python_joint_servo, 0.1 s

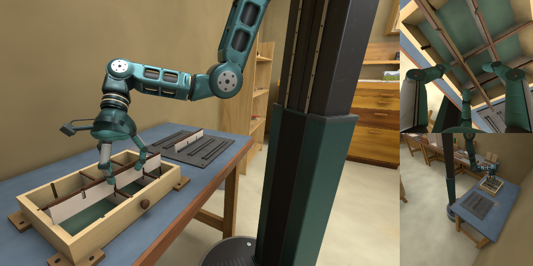R joints 5 10 91 39 -91 102, 465 31 931, 5 -1 -100, -25 -97 0, 71, tips 0 -43 153, 38 22 152, -38 22 152. Torso joints 841. Base. Camera 357 485 1174, -22 -92 -33, -97 23 -1
arm.servo_j([0.095, 0.178, 1.589, 0.679, -1.586, 1.785])
arm.gripper.move(0.071)
arm.move_thumb(0.000, -0.043, 0.153)
arm.move_index(0.038, 0.022, 0.152)
arm.move_middle(-0.038, 0.022, 0.152)
torso.move(0.841)
base.move(0.000, 0.000, 0.000)

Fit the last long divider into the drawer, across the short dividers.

arm.servo_j([0.095, 0.195, 1.625, 0.664, -1.626, 1.813])
arm.gripper.move(0.070)
arm.move_index(0.037, 0.022, 0.152)
arm.move_middle(-0.038, 0.022, 0.153)
